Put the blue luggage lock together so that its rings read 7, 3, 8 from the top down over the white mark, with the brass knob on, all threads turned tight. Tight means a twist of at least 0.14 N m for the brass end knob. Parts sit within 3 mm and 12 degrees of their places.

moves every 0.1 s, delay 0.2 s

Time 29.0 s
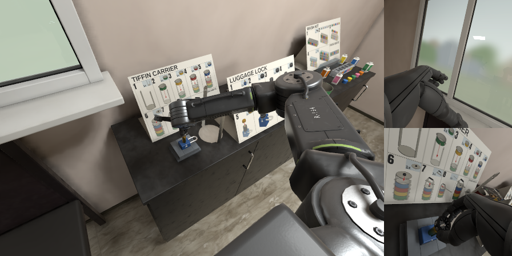C546 R491627368492600502524500597026t513520604i521558605m505557605r491536547l482535543e561561334 L384498243492546588594534491081t513510603i518411604m503411605r489410602l476412586e405537145 E468546

R501507500500500499500
R501507500499500499500
R501507500e496498501
R501507500e496498501
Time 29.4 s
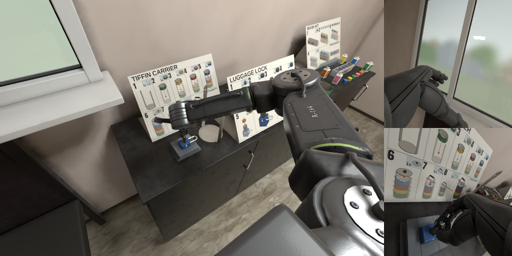C546 R491629368494600502524500597025t513520604i521558605m505557605r491536547l482535543e560560335 L384498243492546588594534491081t513510603i518411604m503411605r489410602l476412586e405537145 E468546

R501507500e496497501
R501507499e496498501
R501507499e496498501
R501507499e496498501
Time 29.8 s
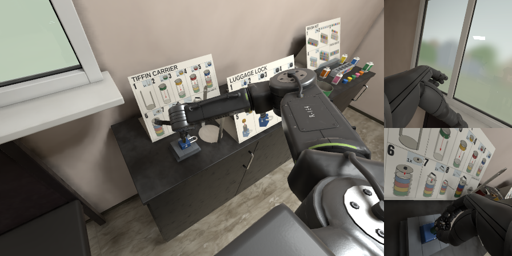C546 R491632368494600501524501597025t513520604i521558605m505557605r491536547l482535543e558560335 L384498243492546588594534491081t513510603i518411604m503411605r489410602l476412586e405537145 E468546

R501507499e496499501
R501507499e496500501
R501507500
R501507500
